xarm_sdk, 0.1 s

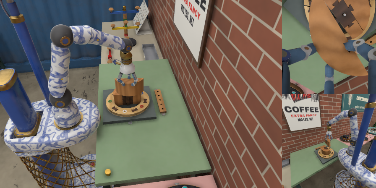R 421 146 264, 1 2 -100, 95 33 2, 50, tips 0 -32 145, 35 18 146, -24 15 145. Base. Camera 380 -859 1068, 8 74 -67, 99 -13 -2
arm.set_servo_cartesian([421.2, 146.4, 263.5, 179.0, -1.1, 109.0])
arm.set_gripper_position(300)
arm.move_thumb(0.0, -31.6, 145.0)
arm.move_index(34.6, 17.9, 146.4)
arm.move_middle(-24.4, 14.9, 144.6)
base.move(0.0, 0.0, 0.0)

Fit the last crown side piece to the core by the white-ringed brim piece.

arm.set_servo_cartesian([410.7, 157.8, 250.3, 179.1, -1.6, 117.5])
arm.set_gripper_position(211)
arm.move_thumb(1.0, -23.6, 142.0)
arm.move_index(13.4, 4.2, 138.3)
arm.move_middle(-15.4, 16.9, 141.6)
base.move(0.0, 0.1, 0.0)
